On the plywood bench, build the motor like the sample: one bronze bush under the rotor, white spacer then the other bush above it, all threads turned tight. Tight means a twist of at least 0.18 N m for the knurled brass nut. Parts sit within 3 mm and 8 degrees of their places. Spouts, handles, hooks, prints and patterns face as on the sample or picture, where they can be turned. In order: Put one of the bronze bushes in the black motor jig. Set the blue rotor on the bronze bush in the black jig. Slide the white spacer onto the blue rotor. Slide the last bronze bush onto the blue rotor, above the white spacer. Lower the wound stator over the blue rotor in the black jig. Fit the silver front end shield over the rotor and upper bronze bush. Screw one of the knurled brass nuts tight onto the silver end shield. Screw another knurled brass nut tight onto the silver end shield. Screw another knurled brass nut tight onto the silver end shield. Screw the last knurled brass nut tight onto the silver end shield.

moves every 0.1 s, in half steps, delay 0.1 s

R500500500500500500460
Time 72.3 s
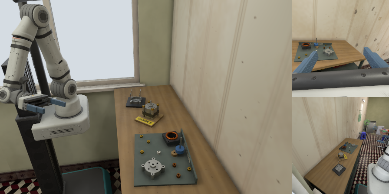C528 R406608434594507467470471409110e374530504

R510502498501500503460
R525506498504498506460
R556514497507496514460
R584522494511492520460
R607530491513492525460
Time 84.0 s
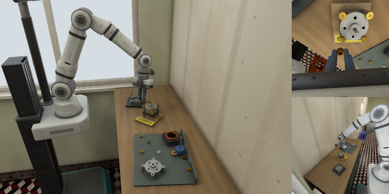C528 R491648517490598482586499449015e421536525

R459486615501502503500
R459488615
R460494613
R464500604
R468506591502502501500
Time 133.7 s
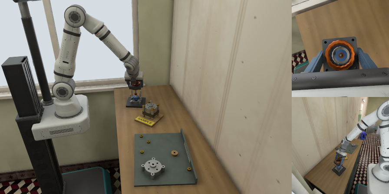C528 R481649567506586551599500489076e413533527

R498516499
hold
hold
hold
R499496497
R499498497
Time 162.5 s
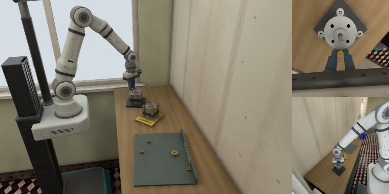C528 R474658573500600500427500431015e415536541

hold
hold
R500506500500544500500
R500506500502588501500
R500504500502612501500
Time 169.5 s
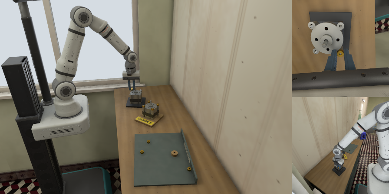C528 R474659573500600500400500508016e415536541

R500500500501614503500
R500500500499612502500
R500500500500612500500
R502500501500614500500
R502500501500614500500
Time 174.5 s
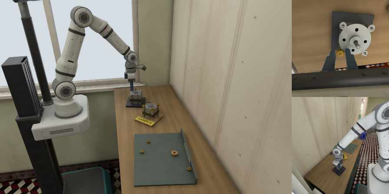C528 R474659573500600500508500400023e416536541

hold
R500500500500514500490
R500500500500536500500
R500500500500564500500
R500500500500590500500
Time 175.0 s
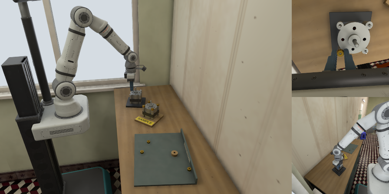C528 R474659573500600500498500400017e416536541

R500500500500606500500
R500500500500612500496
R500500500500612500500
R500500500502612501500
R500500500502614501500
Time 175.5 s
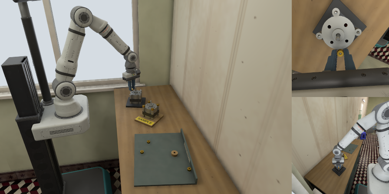C528 R474659573500600500417500444016e415536541

R500500500502614501500
R500500500499612502500
R500500500499612502500
R500500500499614502500
R500500500500614500500
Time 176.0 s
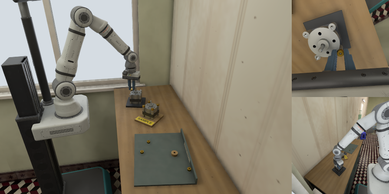C528 R474659573500600500407500537016e416536541

R500500500502612501500
R500500500502612501500
R500500500502614501500
R500500500499614502500
R500500500499612502500
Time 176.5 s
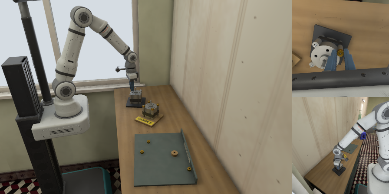C528 R474659573500600500469500595016e415536541

R500498500500612500500
R500498500500614500500
R500498500502614501500
R500498500502612501500
R500498500500612500500
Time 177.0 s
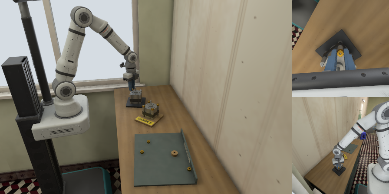C528 R474659573500600500562500579016e416536541

R500498500500612500500
R500498500500614500500
R500498500500614500500
R500498500500612500500
R500498500502612501500
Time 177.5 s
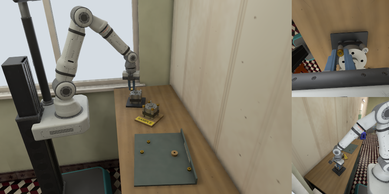C528 R474659573500600500599500484016e415536541

R500498500502614501500
R500498500500578500510
R500498500500514500507
R500498500500450500500
R500500500500410500500
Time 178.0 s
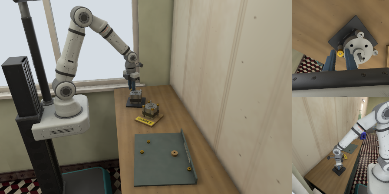C528 R474659573500600500576500435023e415536541

R500500500498390499500
R500500500500382500500
R498500499500382500500
R501500498500382500500
R500500500501384498500
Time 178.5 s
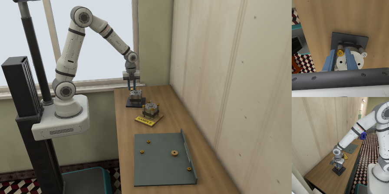C528 R474659573500600500597500524023e416536541

R500500500501384498500
R498500499500382500500
R500500500498382499500
R500500500498382499500
R500498500501384498500
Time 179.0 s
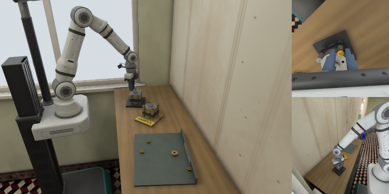C528 R474659573500600500541500591023e416536541

R498498499500384500500
R500500500500384500500
R500500500498382499500
R500500500500382500500
R500498500501382498500
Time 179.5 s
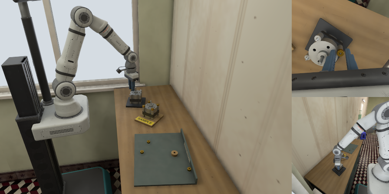C528 R474659573500600500437500577023e416536541

R500500500501382498500
R500500500499382497500
R500500500498384499500
R500500500500384500500
R500500500500384500500
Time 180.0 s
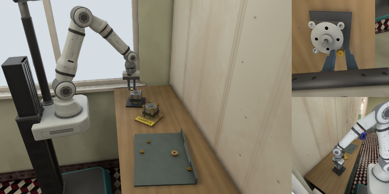C528 R474659573500600500401500488023e415536541

R500500500500382500500
R500500500499382497500
R500500500501382498500
R500498500500384500500
R500498500500384500500
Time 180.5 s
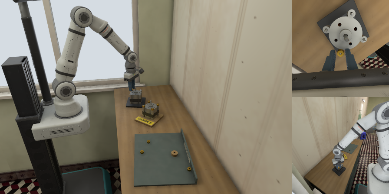C528 R474659573500600500449500414023e415536541

R500500500499382497500
R498500499501406498500
R498500499500450500500
hold
hold
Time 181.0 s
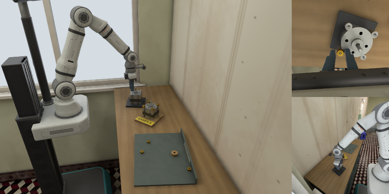C528 R474659573500600500529500404023e415536541

hold
R500498500500524500477
R500500500500550500500
R500500500500582500500
R500500500500606500500
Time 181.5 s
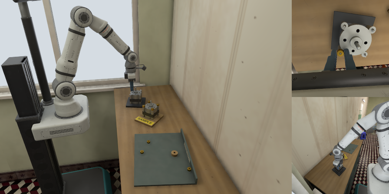C528 R474659573500600500507500400017e415536541

R500500500500618500500
R500500500502622501500
R500500500502622501500
R500500500501622503500
R500500500499622502500
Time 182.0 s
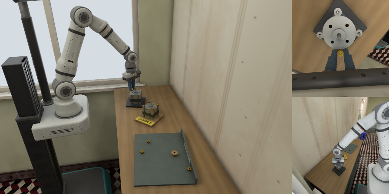C528 R474659573500600500419500442015e415536541

R500500500499622502500
R500500500500622500500
R500500500502622501500
R500500500502622501500
R500500500500620500500
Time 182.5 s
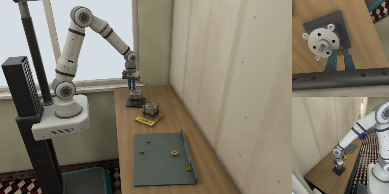C528 R474659573500600500409500541015e416536541

R500500500499620502500
R500500500501622503500
R500500500502622501500
R500500500502618501500
R500500500502598501500
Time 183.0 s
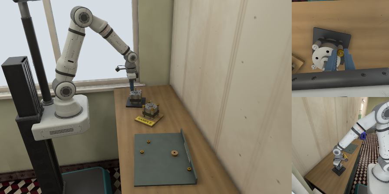C528 R474659573500600500489500599015e416536541

R500500500502576501500
R500500500502562501500
R500500500500558500500
R500500500500558500500
R500500500500558500500
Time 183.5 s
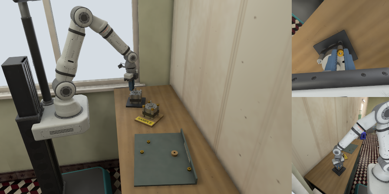C528 R474659573500600500550500587015e416536541

R500500500500560500500
R500500500500560500500
R500500500502558501500
R500500500502558501500
R500500500500558500500
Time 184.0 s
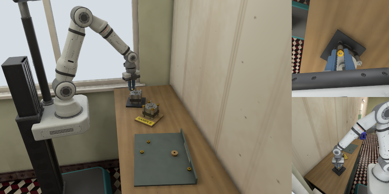C528 R474659573500600500586500551015e416536541

R500500500500558500500
R500500500500558500500
R500500500500558500500
R500500500500558500500
R500500500500558500500
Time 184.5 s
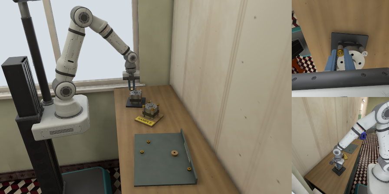C528 R474659573500600500600500503015e415536541

R500500500502560501500
R500500500502560501500
R500500500499558502500
R500500500499558502500
R500500500499558502500
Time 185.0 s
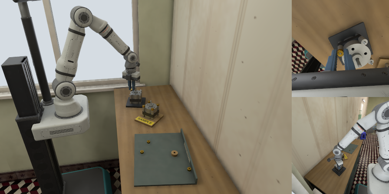C528 R474659573500600500589500454015e415536541

R500500500502556501500
R500500500500536500500
hold
R500500500500502500500
hold
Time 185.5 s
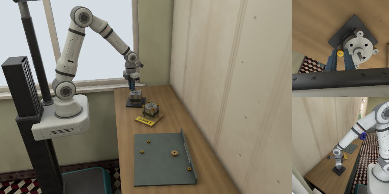C528 R474659573500600500570500429015e416536541

hold
R500500500500476500510
R500500500500450500508
R500500500500418500500
R500500500500396500500
R500500500500382500500
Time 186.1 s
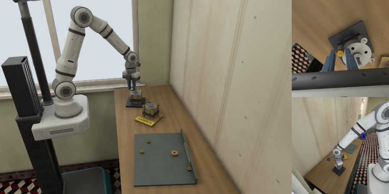C528 R474659573500600500592500462023e416536541

R500500500501378498500
R500500500501378498500
R501498498500380500500
R500500500498380499500
R500500500500380500500
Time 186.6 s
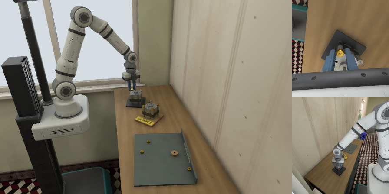C528 R474659573500600500580500560023e416536541

R498500499500380500500
R500498500500380500500
R500500500501378498500
R500500500501386498500
R501500498498426499500
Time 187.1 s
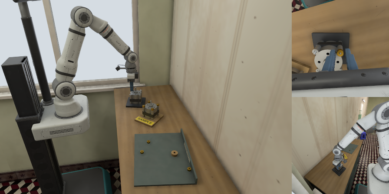C528 R474659573500600501489499599023e416536541

R500500500498468499500
R499500502500494500500
hold
hold
R501500498500524500477
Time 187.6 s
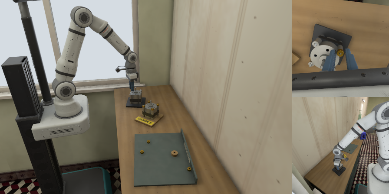C528 R474659573500600500466500594023e416536541

R500500500500548500500
R500500500500560500500
R500500500500560500500
R500500500500560500500
R500500500500560500500
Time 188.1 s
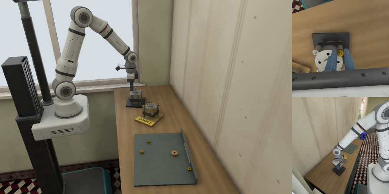C528 R474659573500600500502500600016e416536541

R500500500500560500500
R500500500499560502500
R500500500501560503500
R500500500502560501500
R500498500500560500500
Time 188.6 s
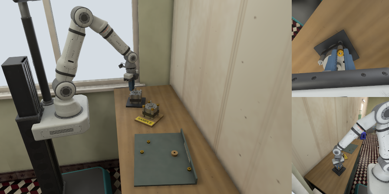C528 R474659573500600500556500583015e416536541

R500498500500560500500
R500498500500560500500
R500498500500560500500
R500498500500560500500
R500498500500558500500
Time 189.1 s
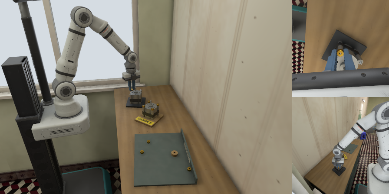C528 R474659573500600500589500545015e416536541

R500498500500546500500
R500500500500498500500
hold
hold
hold
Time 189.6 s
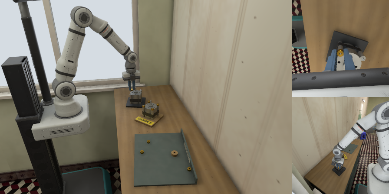C528 R474659573500600500595500531015e416536541

hold
R500500500500510500500
R500500500500522500500
R500500500500520500500
hold
hold
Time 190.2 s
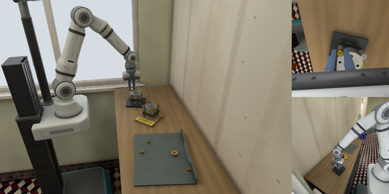C528 R474659573500600500597500523015e416536541

R500500500500502500512
hold
hold
R500500500500502500500
R500500500500498500500
R500498500500478500500
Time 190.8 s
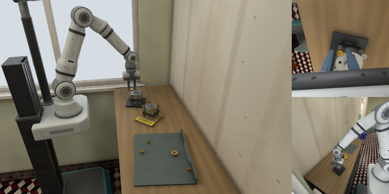C528 R474659573500600500598500522027e416536541

R500496500500458500500
R500484500500462500500
R499468497500478500500
R501450492500478500500
R503442484500468500500
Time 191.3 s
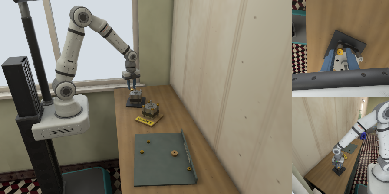C528 R474656573500600500590500543027e414535540

R507448470500462500500
R511460457500460500500
R514476440500460500500
R518490427500460500500
R518504416498460499500
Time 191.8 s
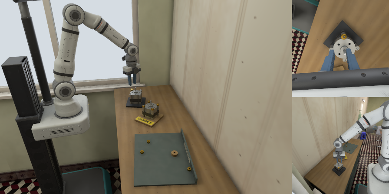C528 R476645565500600500573500569027e408532534

R520510412498460499500
R521512411498460499500
R523512411500460500500
R523514411500458500500
R523514411498458499500
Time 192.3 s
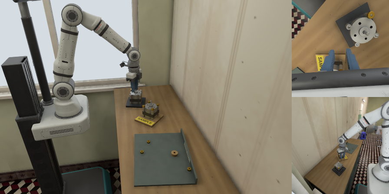C528 R481647543500600500545500589027e409532528

R521512411498458499500
R521512411498460499500
R521512411498460499500
R523512410498460499500
R522512407498460499500
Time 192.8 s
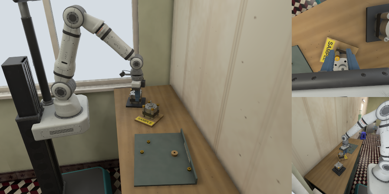C528 R486650523500600501515500599027e414533522

R524514403498462499500
R525516397498464499500
R525518393500466500500
R525520391500464500500
R525522393498462499500
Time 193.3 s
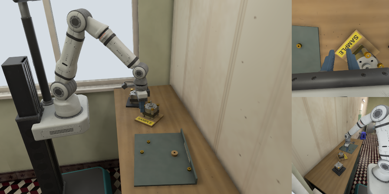C528 R491653499500600500482500598027e422537513

R523524401498460499500
R522526409498460499500
R520526421498458499500
R516526430498458499500
R512528444498460499500
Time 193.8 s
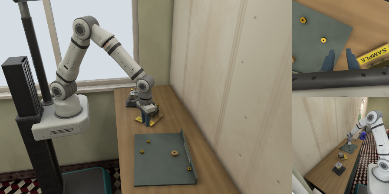C528 R497660472499600501447499585027e431543501

R510528454498460499500
R509528467498460499500
R506528476500462500500
R504526486500468500500
R501520494500476500500
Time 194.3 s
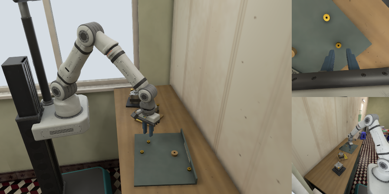C528 R500667461499600500421499562027e437549494

R500512500
hold
hold
hold
R500508500
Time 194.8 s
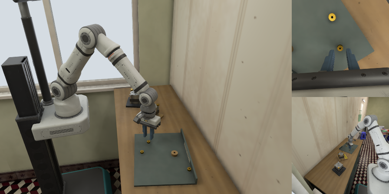C528 R500670461499600500415499553027e438550493

R499516497
R499528497
R501530498499500497500
R500528500
R500518500
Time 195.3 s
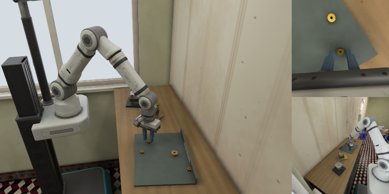C528 R500676460500600500415500553027e440552492

R500508500
hold
hold
R500500500500500500473
hold
hold
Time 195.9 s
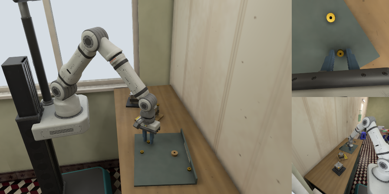C528 R500677460500600500415500553026e441553492

hold
hold
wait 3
R499488502500490500500
R499476506500478500500
R496462518500468500500
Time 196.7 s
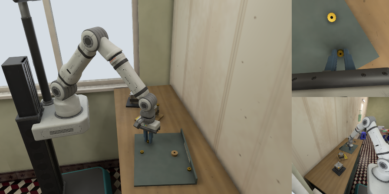C528 R500676460500600500413500550016e441553492

R494458532500462500500
R492454551500458500500
R491454568500458500500
R489452587500458500500
R488452600500460500500
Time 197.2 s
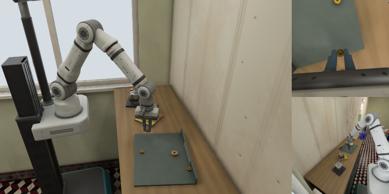C528 R498665472501600500402501518016e435546499

R485452610502462501500
R484456613502464501500
R484460613502468501500
R485462616500470500500
R485464616500472500500
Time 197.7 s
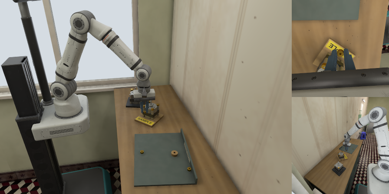C528 R495654499500600500401500487016e425538513

R485466616502470501500
R484468618502468501500
R484472618502466501500
R485476616502462501500
R486484612502460501500
